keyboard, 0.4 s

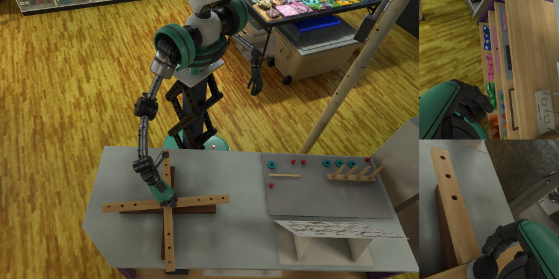R -98 1119 488, -2 100 0, 77 1 -64, 43, tips 15 18 124, 24 75 125, 7 76 125, -10 40 65, -22 40 58. L 345 1131 1212, -50 41 -77, -71 -70 8, 52, tips 15 -13 124, 21 -80 125, 4 -81 125, -12 -80 121, -27 -83 110. Base. Camera 2077, 6 80 59, 100 -8 0

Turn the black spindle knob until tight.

R> a1 r1 s1 q37 little 0 -1 2
